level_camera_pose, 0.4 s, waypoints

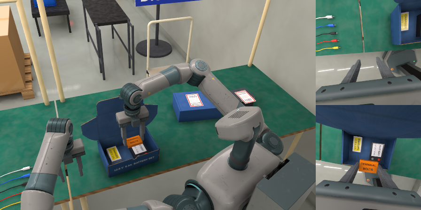R -72 914 853, 1 100 0, 91 -1 42, 69. L -302 926 665, 0 100 0, 90 0 43, 60. Base. Camera 1077, 3 64 77, 100 -4 0
R482729463501600500591499542069 L424731416500600500590500543060 B500500500

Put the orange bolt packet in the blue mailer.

R471739459500600500590500543067
